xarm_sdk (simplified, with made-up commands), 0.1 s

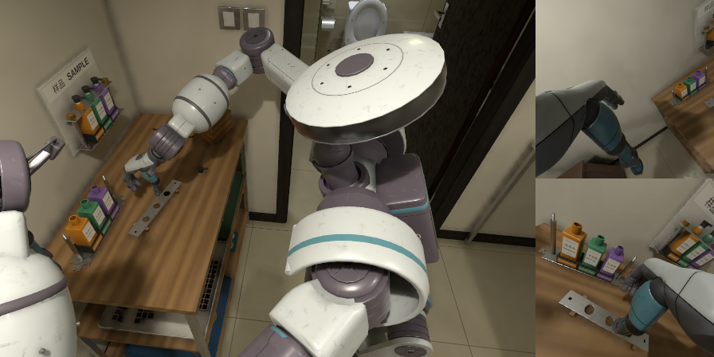R 718 -183 940, 3 -1 -100, 99 -14 3, 64, tips 21 15 154, 34 100 155, 9 100 155. L 607 307 1306, 0 0 -100, -100 0 0, 119, tips 22 14 152, 30 -130 154, 6 -130 154. Base. Camera 157 497 1761, 14 -70 -70, -98 -20 1
right.set_servo_cartesian([717.8, -182.7, 939.5, 178.1, 0.0, 82.1])
right.set_gripper_position(459)
right.move_thumb(21.1, 15.5, 153.7)
right.move_index(33.7, 100.1, 154.8)
right.move_middle(9.1, 100.1, 154.7)
left.set_servo_cartesian([607.5, 306.8, 1306.1, -179.9, -0.2, -89.9])
left.set_gripper_position(850)
left.move_thumb(21.5, 13.7, 151.9)
left.move_index(29.9, -129.6, 153.6)
left.move_middle(5.8, -130.1, 154.5)
base.move(0.0, 0.0, 0.0)

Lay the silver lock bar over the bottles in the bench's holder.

right.set_servo_cartesian([707.1, -190.5, 905.5, 178.5, 0.4, 81.1])
right.move_thumb(20.9, 15.6, 153.7)
right.move_index(33.7, 99.4, 154.8)
right.move_middle(9.1, 99.3, 154.6)
left.set_servo_cartesian([607.6, 307.0, 1306.6, -179.8, -0.1, -89.9])
base.move(-0.2, 0.0, 0.0)
